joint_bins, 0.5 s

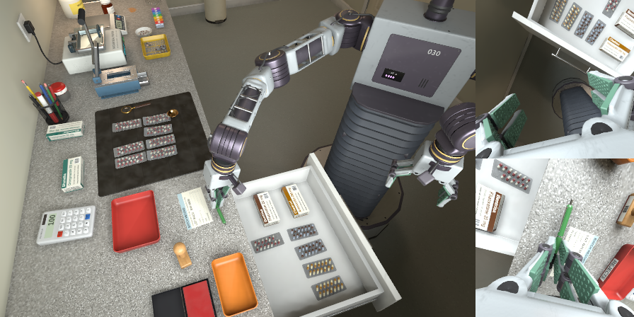R joints 84 30 -66 45 61 -92 -42, 796 -386 190, 17 -15 -97, 78 -59 22, 9. L joints 104 33 -89 91 -78 98 -120, 578 94 282, 0 0 -100, 0 -100 0, 112. Torso joints 264. Camera 1157 -110 940, -54 -30 -78, -47 88 -1

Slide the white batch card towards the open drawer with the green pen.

130 133 108 119 104 179 126 0 128 128 128 128 128 128 128 255 128
